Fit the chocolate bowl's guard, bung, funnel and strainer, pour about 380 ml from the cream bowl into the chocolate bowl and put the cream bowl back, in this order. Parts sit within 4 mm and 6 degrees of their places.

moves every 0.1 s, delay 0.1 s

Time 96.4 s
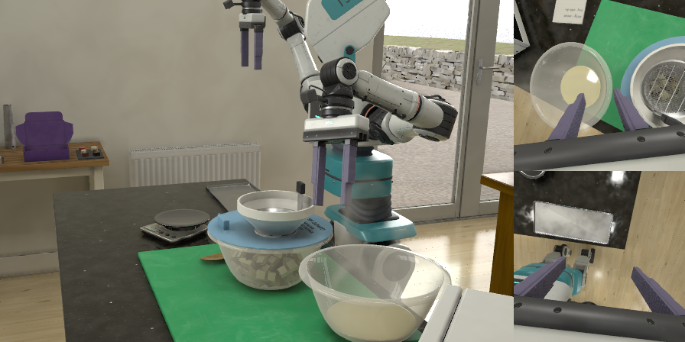C513 R494536777500600500467500594128e530503834 L541586545492593465432521570055e604552606

L522508479497530493500
L524508481496530493500
L525509483496530494500
L526509485496530494500
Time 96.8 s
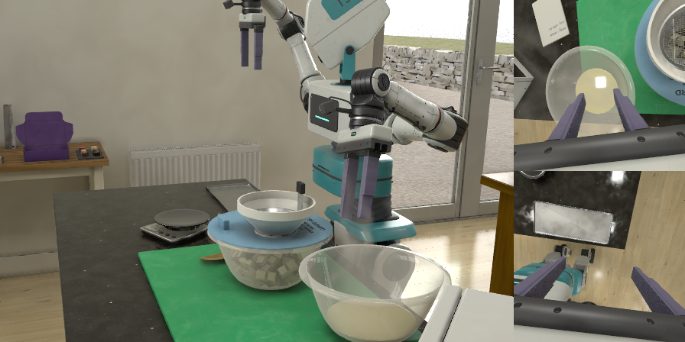C513 R494536777500600500467500594128e530503834 L551590537485593466473529592055e611559607

L527508487495530494500
L527508490494530495500
L527508492493530496500
L528508493493530497500
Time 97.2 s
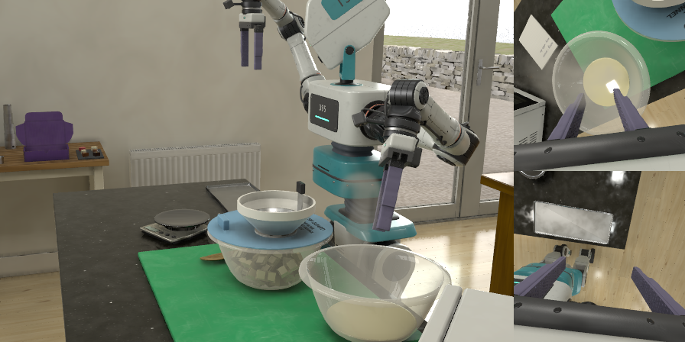C513 R494536777500600500467500594128e530503834 L564593532476591466518538591055e618568608

L529509495493530497500
L529509498493530498500
L528508500493530499500
L528509502493530499500
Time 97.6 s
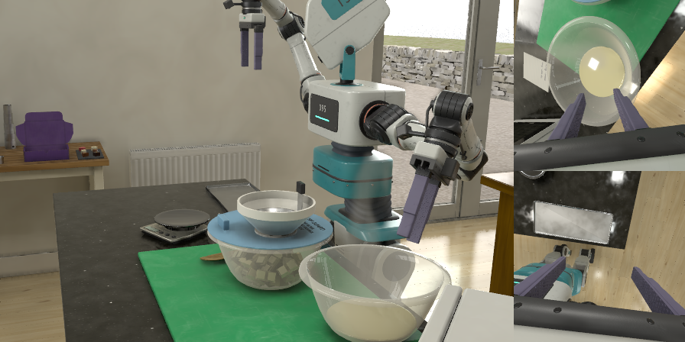C513 R494536777500600500467500594128e530503834 L578597532462588472560547565055e624576611

L528511504493530500500
L525512504494527501500
L521512504495522501500e502505502
L514510503496516500500
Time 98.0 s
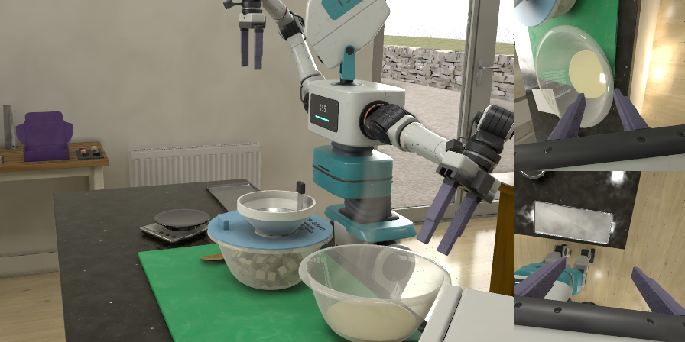C513 R495536777500600500467500594128e530503834 L588602533452585480577552536055e627579613

L509508502497510500500
L504504501499505500500
hold
hold
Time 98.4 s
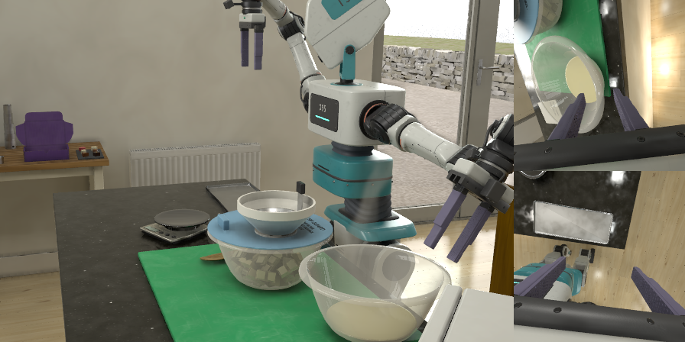C513 R494536777500600500467500594128e530503834 L590604534450585483580553527055e627579613

L500500500
hold
L498504499
L495510498
L491517497500499499500
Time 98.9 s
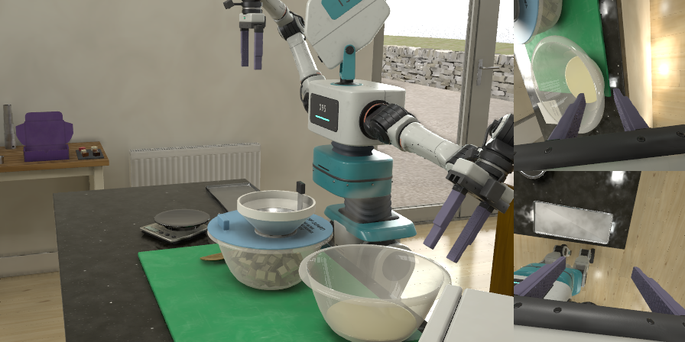C513 R494536777500600500467500594128e530503834 L589605534450585483580553528055e627580613

L488522496
L487525495
L487525495
L488522496
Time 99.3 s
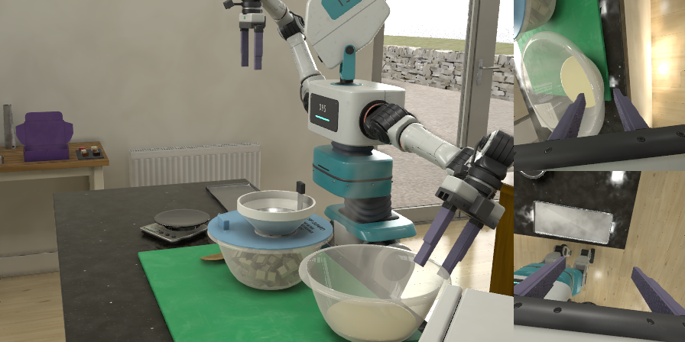C513 R494536777500600500467500594128e530503834 L583617531451585482581552528055e628582614

L491518497500500500500
L494511498
L496506499
hold
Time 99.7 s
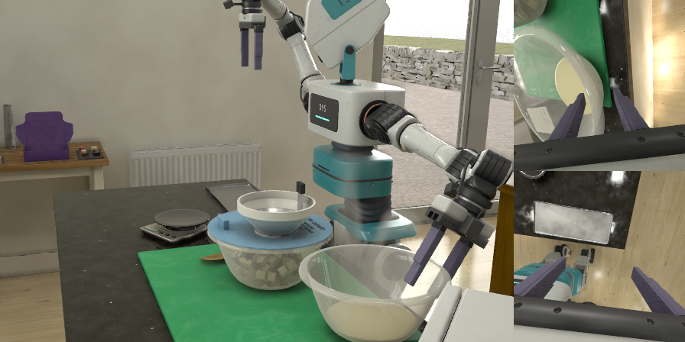C513 R494536777500600500467500594128e530503834 L580622530451586483581552528055e627582614

hold
hold
L500500500500500500460
L500500500500500500460
L500500500500500500460
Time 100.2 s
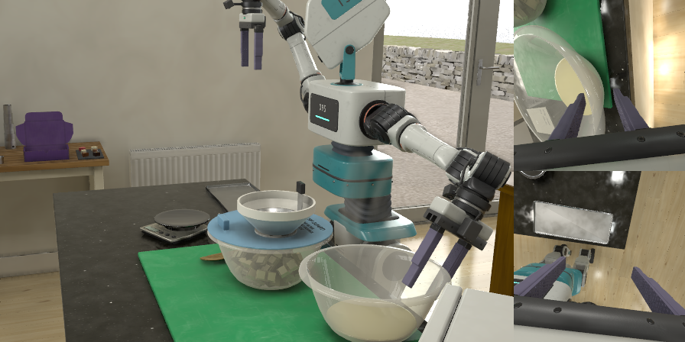C513 R494536777500600500467500594128e530503834 L580622530451585482581552528053e627582614

hold
L500500500500500500460
L501500500500500500479
hold
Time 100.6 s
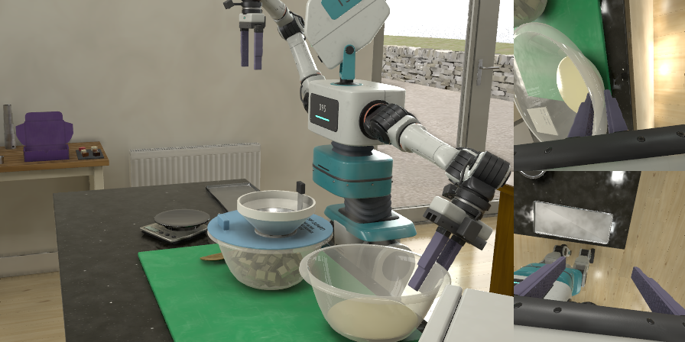C513 R494536777500600500467500594128e530503834 L580622530451585483581552528020e627582614

hold
hold
hold
L500498500
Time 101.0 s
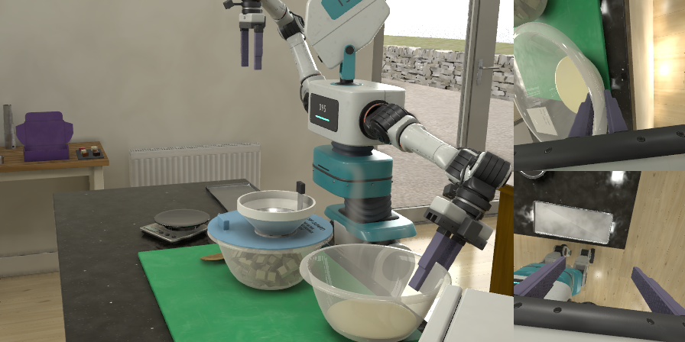C513 R494536777500600500467500594128e530503834 L580622530451586483581552529019e627582614

L500495500
L499490499e497501499
L497484499
L493478499498500501500
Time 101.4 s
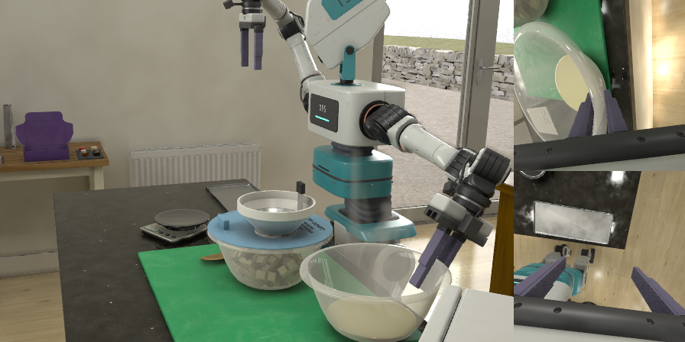C513 R494536777500600500467500594128e530503834 L580618530453587483582550529019e626581613

L489472498496500502500
L486470497495500502500
L482469496494501502500
L479470495493501502500
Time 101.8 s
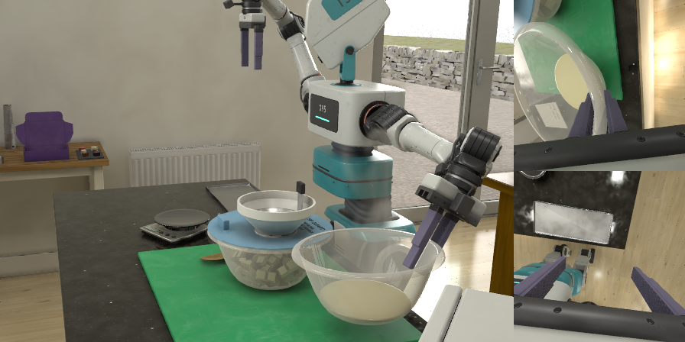C513 R494536777500600500467500594128e530503834 L574608529454586478582551525019e624577611

L478471495493500502500
L477471495493500503500
L475472494492501503500
L474475494492501502500
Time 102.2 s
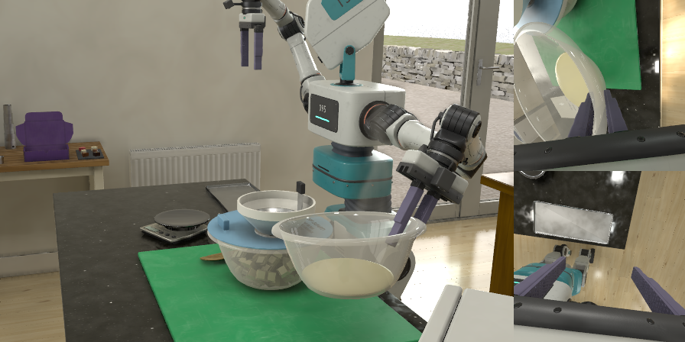C513 R494536777500600500467500594128e530503834 L564596526454583469582553520019e622572610

L472478493492500501500
L471481493492500501500
L472484494492501501500
L476488495492501502500
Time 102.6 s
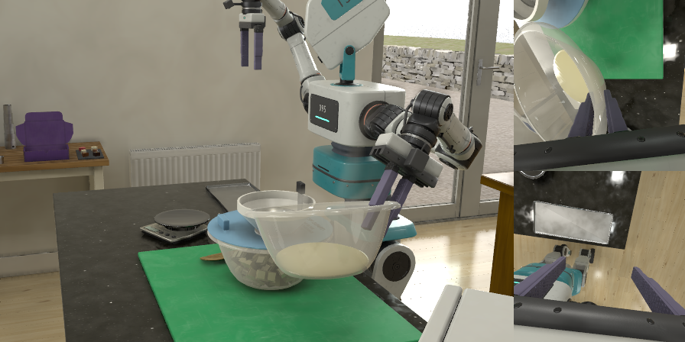C513 R494536777500600500467500594128e530503834 L550588522456580459584553512019e617566608

L480490496494500502500
L486492497496500502500
L492494499497501502500
L497497500
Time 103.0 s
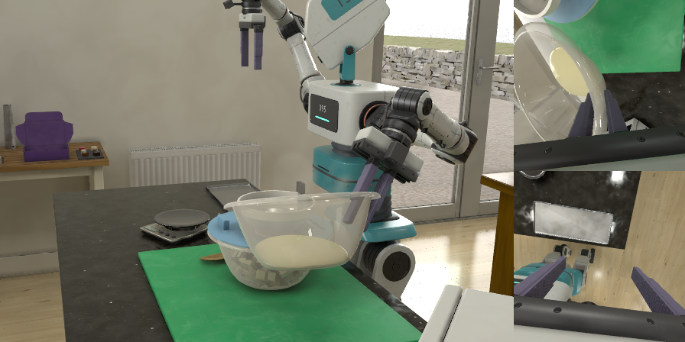C513 R494536777500600500467500594128e530503834 L545586521456577455584553509019e615564607

hold
hold
hold
hold
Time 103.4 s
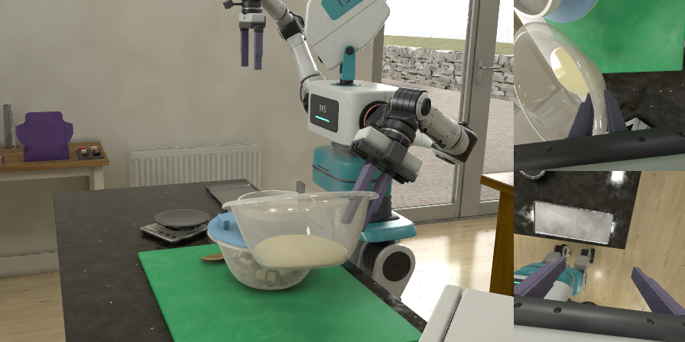C513 R494536777500600500467500594128e530503834 L545586521456577455584553509019e615564607

hold
L500496501499499503500
hold
hold
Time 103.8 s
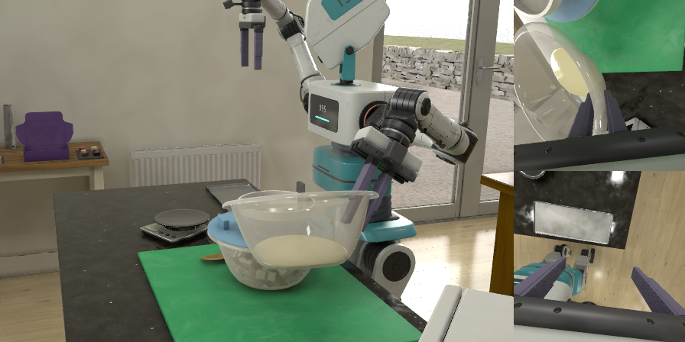C513 R494536777500600500467500594128e530503834 L545586521455577454584554510019e616564607

hold
L499494502498501502500
L498491504496501502500
L497486508494500503500
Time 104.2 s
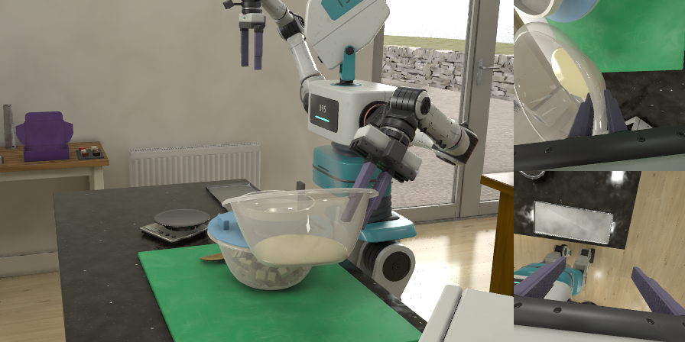C513 R494536777500600500467500594128e530503834 L544585522455576453584554508019e616565608

L497483511492501503500
L497480515491502502500
L497480518490501502500e508514503
L497481519489500502500e507517503
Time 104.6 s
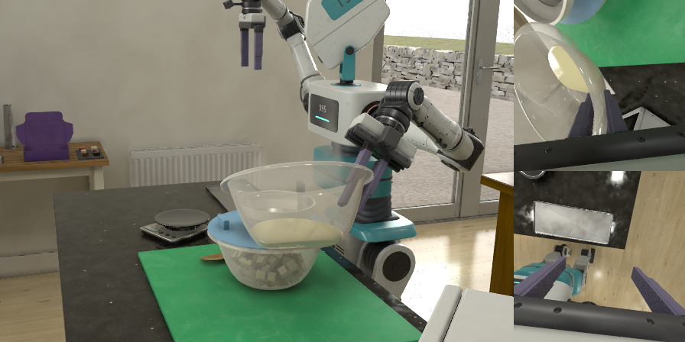C513 R494536777500600500467500594128e530503834 L543576528455568442584554499019e621570609

L497484519489500501500e506515503
L497487518489501501500
L497487517490501501500
L498488515492501501500
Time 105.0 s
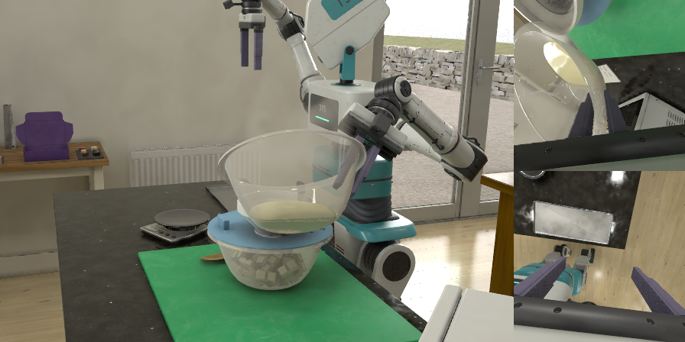C513 R494536777500600500467500594128e530503834 L542572535456560433585552491019e624576611

L498489513492501501500
L499492510493500501500
L499493508494500501500
L499495505495500502500
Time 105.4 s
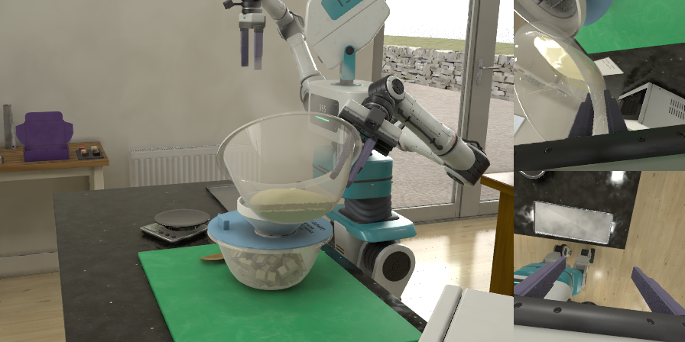C513 R494536777500600500467500594128e530503834 L541569540457553427586549485019e625578612

L499496503496500502500
L500497502
L500497501498500502500
L500497501498500502500
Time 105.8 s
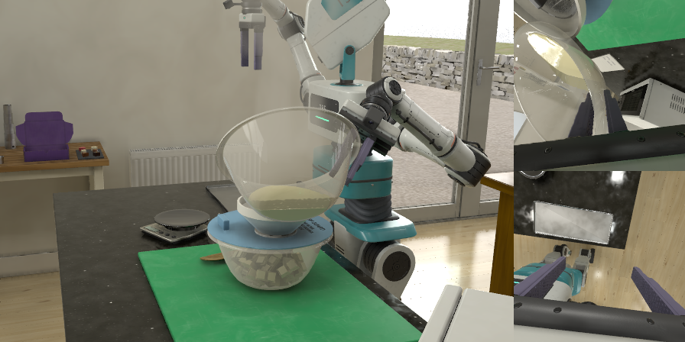C513 R494536777500600500467500594128e530503834 L541568540458550425586548484019e626579613

hold
L500497502499500502500
hold
L500497501498500502500
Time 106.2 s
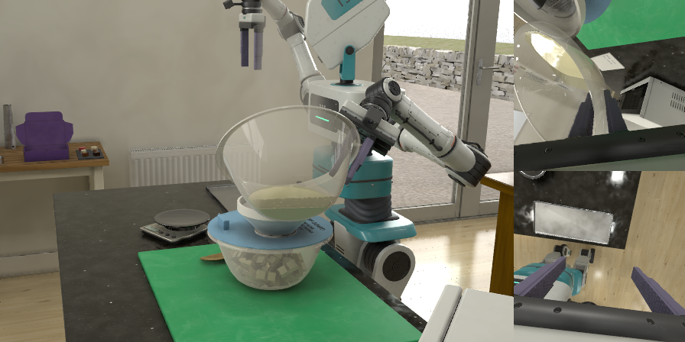C513 R494536777500600500467500594128e530503834 L541568541458550424586548483019e626579613

L500498501
hold
L500497501499500502500
hold
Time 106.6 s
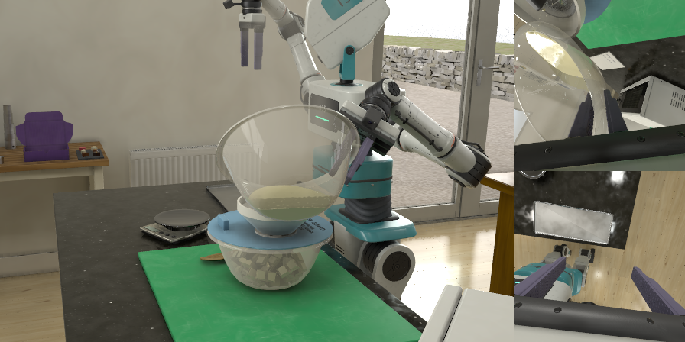C513 R494536777500600500467500594128e530503834 L541568541458549424586547483019e627579613

hold
L500497502498500502500
hold
hold
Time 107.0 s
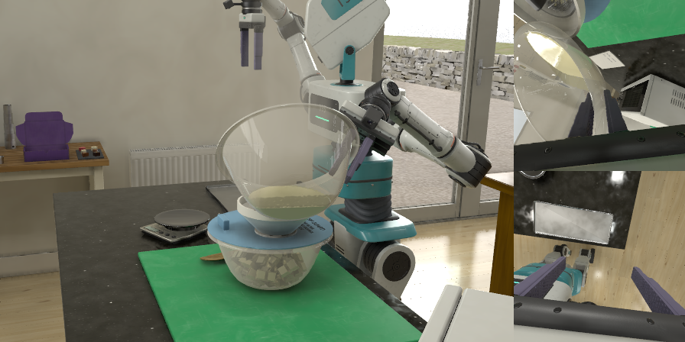C513 R494536777500600500467500594128e530503834 L541568541458548423587547482019e627579613

hold
L500497501498500502500
hold
L500498502
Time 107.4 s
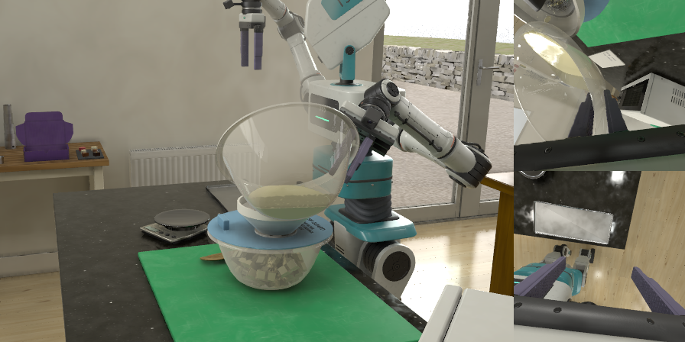C513 R494536777500600500467500594128e530503834 L541568541458547422587546481019e627580613

hold
L500498501499500502500
L500497501498500502500
L500497502
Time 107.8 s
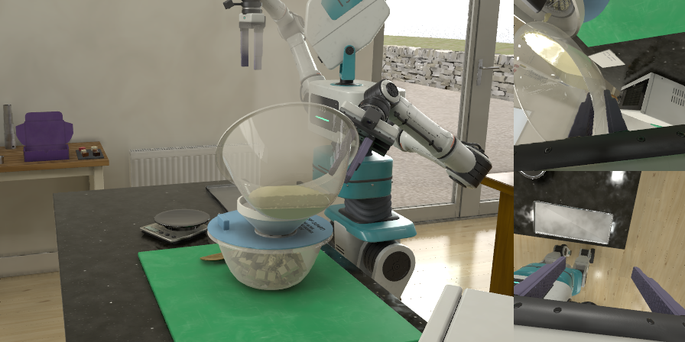C513 R494536777500600500467500594128e530503834 L541568541458547422587546481019e627580613

hold
L500497501499500502500
L500497501498500502500
hold
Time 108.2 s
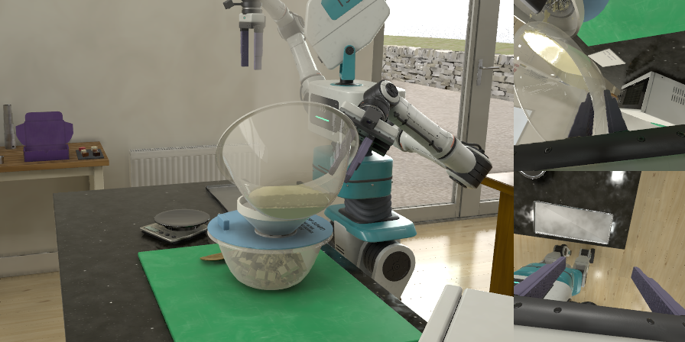C513 R494536777500600500467500594128e530503834 L541567542458546421587546480019e627580613

L500498502
L500498502499500502500
L500498502498500502500
hold
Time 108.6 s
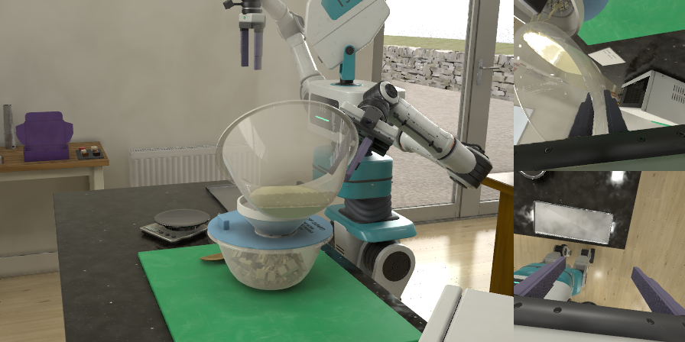C513 R494536777500600500467500594128e530503834 L541567542458544421587545480019e628580614

L500497501499500502500
L500497501499500502500
L500497501498500502500e497502500
Le499504501
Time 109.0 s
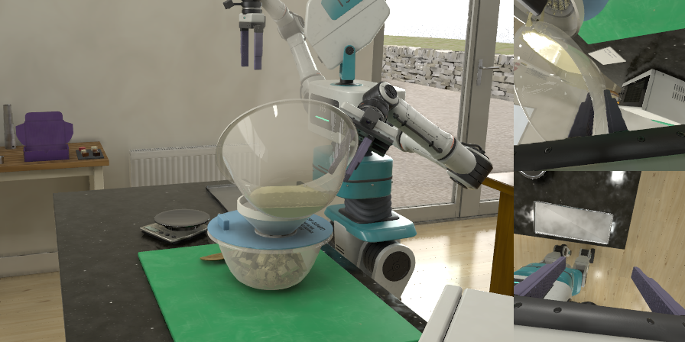C513 R494536777500600500467500594128e530503834 L541567542459544420587545479019e628581614

L500497502498500502500
hold
hold
L500498501499500502500
